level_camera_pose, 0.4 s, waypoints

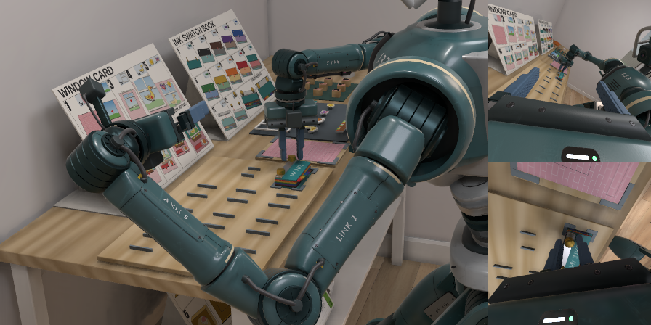R 81 598 1523, 0 100 0, 99 0 12, 26. L -131 340 1027, 31 7 95, 90 -33 -27, 110. Base. Camera 652, -2 37 93, 100 5 0
R520649631500600500599500512026 L467585507531507595590467473110 B500500500

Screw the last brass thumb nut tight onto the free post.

R520649631500600500552500585026
